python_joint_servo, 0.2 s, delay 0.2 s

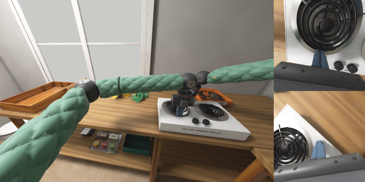R joints 1 117 -12 122 -71 47 -5, 611 -533 85, 32 16 -93, 50 -87 2, 0. L joints 94 -12 -85 94 95 -94 -99, 484 -394 87, -2 1 -100, -43 -90 0, 3. Torso joints 453. Base. Camera 142 -30 462, 86 -25 -45, -28 -96 0
right.servo_j([0.014, 2.039, -0.203, 2.124, -1.233, 0.814, -0.093])
right.gripper.move(0.000)
left.servo_j([1.633, -0.208, -1.478, 1.646, 1.656, -1.649, -1.725])
left.gripper.move(0.003)
torso.move(0.453)
base.move(0.000, 0.000, 0.000)

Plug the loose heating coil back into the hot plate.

right.servo_j([-0.022, 2.031, -0.179, 2.110, -1.228, 0.825, -0.099])
left.servo_j([1.636, -0.200, -1.476, 1.679, 1.634, -1.639, -1.697])
left.gripper.move(0.000)
